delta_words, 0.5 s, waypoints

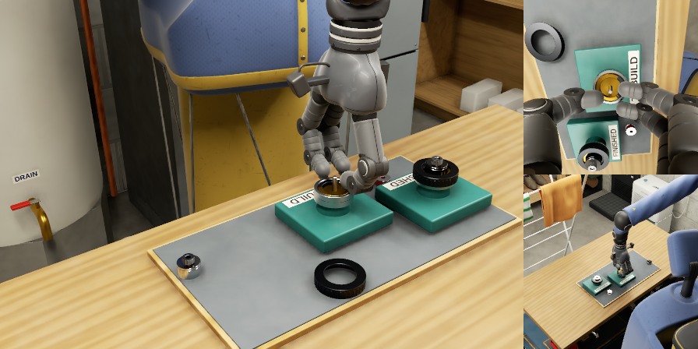R 90 421 726, -6 100 -2, -42 0 91, 17, tips 0 -21 159, 15 19 160, -15 19 160. Camera 494, -1 49 87, 100 3 0

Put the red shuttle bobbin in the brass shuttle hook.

R right 25 up 6 away 40 tipnear 5 ccw 29 tipright 2 open 7t500496500i500504500m500504500
